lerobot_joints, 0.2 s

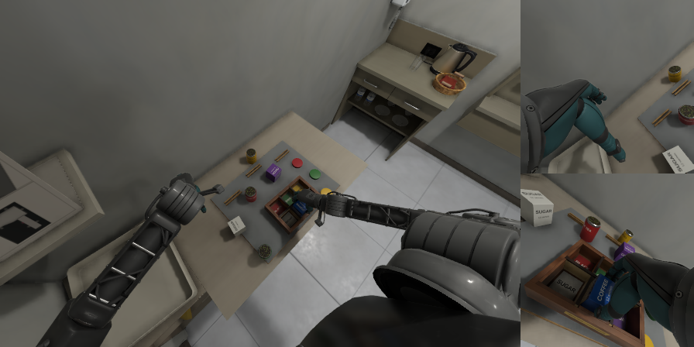R joints -47 46 -2 114 5 -29 43, 280 -378 87, -1 0 -100, 100 -3 -1, 55, tips 15 11 125, 24 80 126, 7 80 126, -10 42 59. L joints 62 18 -77 102 30 -85 68, 517 -50 357, 0 0 -100, -98 18 0, 96, tips 15 12 123, 21 -106 124, 4 -106 125, -13 -107 122. Torso joints 561. Base. Camera 207 -45 927, 34 -33 -88, -69 -72 0
{"right_j1.pos": -46.9, "right_j2.pos": 46.1, "right_j3.pos": -1.9, "right_j4.pos": 113.9, "right_j5.pos": 4.7, "right_j6.pos": -29.2, "right_j7.pos": 43.4, "right_grip.pos": 57, "right_thumb_x.pos": 15.3, "right_thumb_y.pos": 10.7, "right_thumb_z.pos": 124.7, "right_index_x.pos": 23.8, "right_index_y.pos": 80.3, "right_index_z.pos": 125.7, "right_middle_x.pos": 6.6, "right_middle_y.pos": 80.4, "right_middle_z.pos": 125.6, "right_ring_x.pos": -9.9, "right_ring_y.pos": 42.2, "right_ring_z.pos": 58.6, "left_j1.pos": 61.7, "left_j2.pos": 18.0, "left_j3.pos": -76.6, "left_j4.pos": 102.3, "left_j5.pos": 30.1, "left_j6.pos": -85.0, "left_j7.pos": 67.6, "left_grip.pos": 100, "left_thumb_x.pos": 15.1, "left_thumb_y.pos": 12.0, "left_thumb_z.pos": 123.1, "left_index_x.pos": 21.1, "left_index_y.pos": -105.7, "left_index_z.pos": 124.2, "left_middle_x.pos": 4.0, "left_middle_y.pos": -106.3, "left_middle_z.pos": 125.3, "left_ring_x.pos": -12.5, "left_ring_y.pos": -106.9, "left_ring_z.pos": 121.6, "t1.pos": 561.0, "forward.pos": 0.0, "left.pos": 0.0, "turn_left.pos": 0.0}

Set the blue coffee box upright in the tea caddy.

{"right_j1.pos": -47.0, "right_j2.pos": 46.2, "right_j3.pos": -1.8, "right_j4.pos": 114.1, "right_j5.pos": 4.7, "right_j6.pos": -29.2, "right_j7.pos": 43.4, "right_grip.pos": 58, "right_thumb_x.pos": 15.3, "right_thumb_y.pos": 9.7, "right_thumb_z.pos": 124.7, "right_index_x.pos": 23.8, "right_index_y.pos": 81.3, "right_index_z.pos": 125.7, "right_middle_x.pos": 6.6, "right_middle_y.pos": 81.4, "right_middle_z.pos": 125.7, "right_ring_x.pos": -9.9, "right_ring_y.pos": 41.7, "right_ring_z.pos": 59.0, "left_j1.pos": 61.7, "left_j2.pos": 18.0, "left_j3.pos": -76.6, "left_j4.pos": 102.3, "left_j5.pos": 30.1, "left_j6.pos": -85.0, "left_j7.pos": 67.6, "left_grip.pos": 100, "left_thumb_x.pos": 15.1, "left_thumb_y.pos": 12.0, "left_thumb_z.pos": 123.1, "left_index_x.pos": 21.1, "left_index_y.pos": -105.7, "left_index_z.pos": 124.2, "left_middle_x.pos": 4.0, "left_middle_y.pos": -106.3, "left_middle_z.pos": 125.3, "left_ring_x.pos": -12.5, "left_ring_y.pos": -106.9, "left_ring_z.pos": 121.6, "t1.pos": 561.1, "forward.pos": -0.2, "left.pos": 0.0, "turn_left.pos": 0.0}
